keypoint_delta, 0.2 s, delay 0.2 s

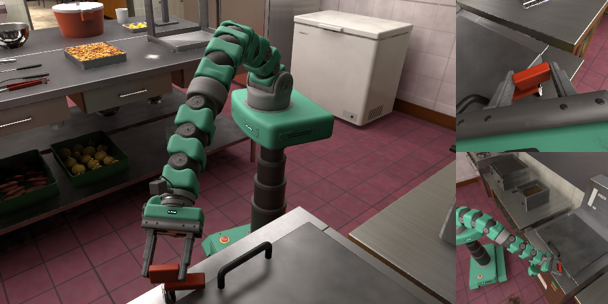R -118 528 460, -11 51 -85, -99 0 13, 57. Camera 1505, 0 51 86, 100 1 0

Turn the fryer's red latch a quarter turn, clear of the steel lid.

R467501499558499526580499479
